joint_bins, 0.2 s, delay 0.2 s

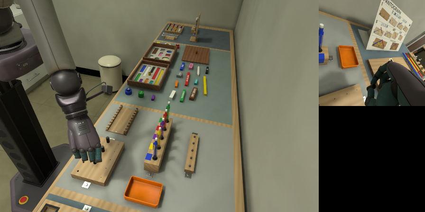R joints 18 47 -6 113 37 -18 -14, 497 -220 122, 0 -1 -100, 69 -72 1, 1, tips 18 34 106, 18 57 108, 6 44 66, -10 41 59, -22 40 53. Torso joints 823. Base. Camera 752 -544 649, -16 75 -64, 97 25 5

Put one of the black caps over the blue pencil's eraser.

81 139 82 117 177 155 109 0 128 128 128 128 128 128 128 128 128 128 128 128 128 128 128 128 128 128 128
